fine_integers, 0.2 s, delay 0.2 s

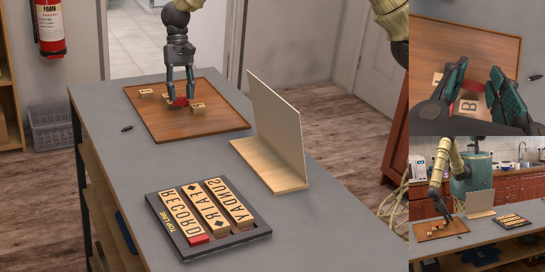R 605 -608 84, 13 40 -91, 96 -29 1, 41. Base. Camera 1303 588 752, -47 -72 -51, -85 53 4
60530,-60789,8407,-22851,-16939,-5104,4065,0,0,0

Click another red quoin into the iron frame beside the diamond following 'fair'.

63684,-51696,9848,-22606,-17338,-5184,3088,-3,1,1
